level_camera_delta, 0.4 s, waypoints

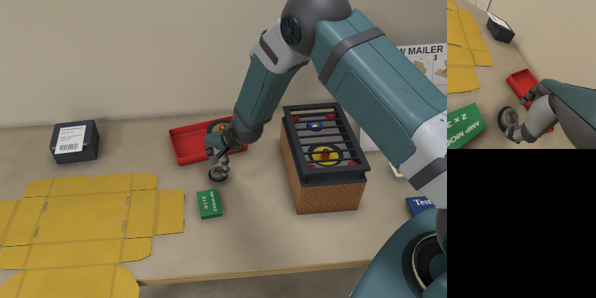R -41 779 752, 0 100 0, -54 0 84, 36, tips 15 12 124, 15 82 125, 7 44 74. Base. Camera 839, -2 69 72, 100 3 0

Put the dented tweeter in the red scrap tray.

R500528501500500500501t500500500i500500500m500500500 B500500500
